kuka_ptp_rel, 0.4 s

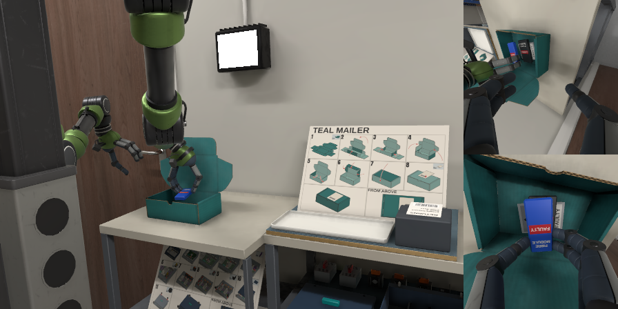R joints -42 35 57 -38 -105 -68, 554 108 88, 6 2 -100, -26 97 0, 33, tips 0 -25 145, 12 26 147, -12 25 146. L joints 25 8 111 3 -105 -110, 512 314 176, 23 -60 -76, 10 80 -60, 79, tips 0 49 145, 12 -47 147, -12 -48 147. Torso joints 744. Base. Camera -515 -710 418, 85 50 -16, 50 -87 -6

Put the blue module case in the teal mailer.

R: PTP_REL {A1 0.55, A2 4.80, A3 -13.71, A4 2.45, A5 4.49, A6 5.62}
R: GRIP(18.3)
R: SET_thumb({thumb_x 0.0, thumb_y -2.9, thumb_z 1.2})
R: SET_index({index_x 0.0, index_y 1.6, index_z 0.2})
R: SET_middle({middle_x 0.0, middle_y 1.8, middle_z 0.8})
L: PTP_REL {A1 0.02, A2 -0.16, A3 0.33, A4 0.01, A5 -0.10, A6 -0.01}
L: GRIP(79.9)
